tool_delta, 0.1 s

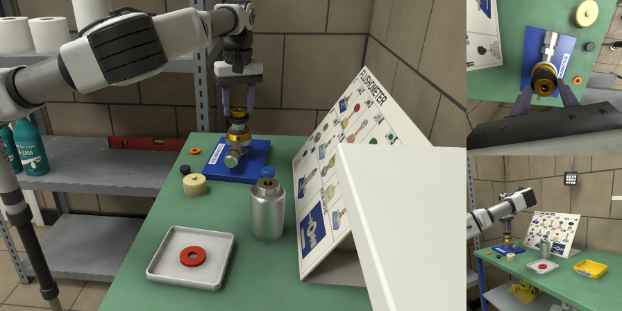R 9 327 858, 1 100 0, -98 1 -22, 50. Base. Camera 477, -1 47 88, 100 1 0

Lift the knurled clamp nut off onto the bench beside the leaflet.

R500500500500500500476 B500500500
